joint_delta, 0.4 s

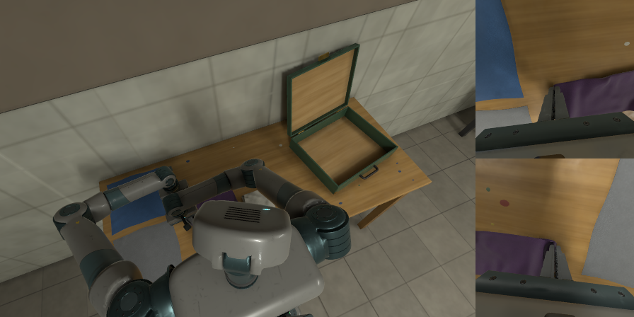R joints 55 -2 -91 94 54 -98 93, 431 124 17, 3 -8 -100, -3 100 -8, 4. L joints 71 32 -101 100 76 -70 -108, 527 129 17, -10 -7 -99, 3 -100 7, 3. Torso joints 807. Base. Camera -27 19 1168, 51 -17 -84, -37 -93 -4

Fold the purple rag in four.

R504456500471492485512501 L508538503522509496481501 B500500500
